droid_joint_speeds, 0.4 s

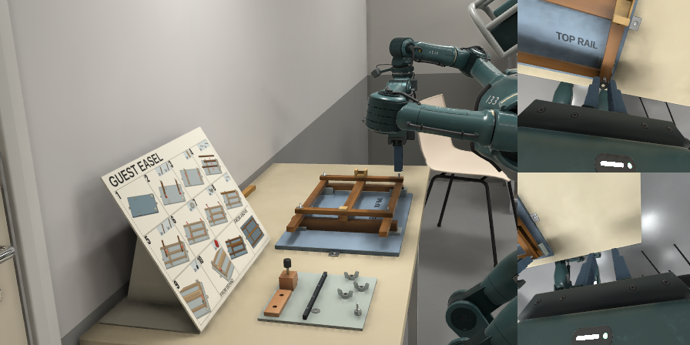R joints 133 69 -110 116 -68 102 48, 361 -313 976, 0 -1 -100, -1 -100 1, 30. L joints 99 5 -89 100 -81 90 94, 353 -63 878, 0 0 -100, -1 -100 0, 16. Torso joints 255. Base. Camera 214 1632 1323, 30 -92 -26, -95 -29 -6

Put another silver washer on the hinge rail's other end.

[0.00, 0.00, 0.00, 0.00, 0.00, 0.00, 0.00, 0.73, -0.04, 0.00, -0.03, -0.02, -0.03, -0.03, -0.03, 1.00, 0.000, 0.000, 0.000, 0.000]
